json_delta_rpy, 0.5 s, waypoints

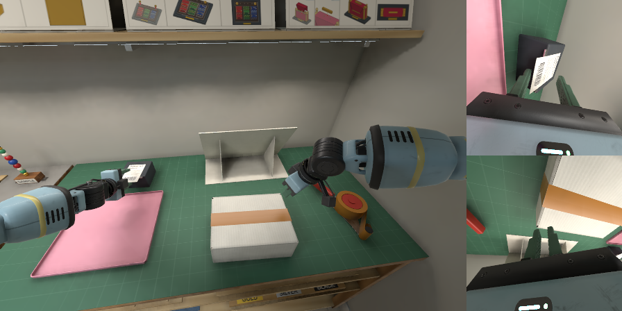R 494 -211 178, 28 17 -94, -51 86 0, 15. L 680 421 92, 87 1 -50, 50 2 87, 52. Base. Camera 133 -5 628, 78 -4 -62, -6 -100 0

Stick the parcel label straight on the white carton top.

{"right": {"position": {"x": 0.5, "y": -0.4, "z": -0.1}}, "left": {"position": {"x": -0.4, "y": 0.3, "z": 0.0}, "grip": 0.00}, "base": {"forward": -0.2, "left": 0.4, "turn_left": 0.0}}
